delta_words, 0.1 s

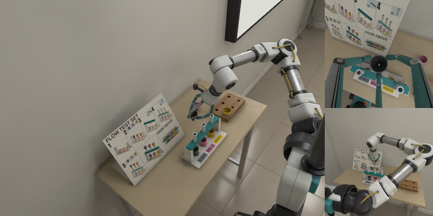R 57 893 855, -48 86 17, 70 25 67, 43, tips 0 -28 199, 24 14 200, -24 14 199. Base. Camera 1133, -8 69 72, 99 11 0

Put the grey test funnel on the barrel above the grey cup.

R left 1 up 13 near 61 ccw 3 close 15t500502499i498498499m502499499 B500500500
